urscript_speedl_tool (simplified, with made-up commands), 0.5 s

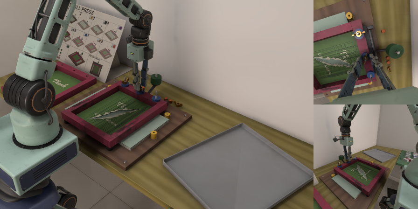R -45 708 1193, 0 100 0, 63 0 78, 31. Base. Camera 1621, 2 56 83, 100 -3 0

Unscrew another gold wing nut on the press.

speedl(in_tool([0.022, -0.043, -0.034, 0.00, 0.00, 0.00]), a=5)
rq_move(253)
set_base([0.000, 0.000, 0.000])
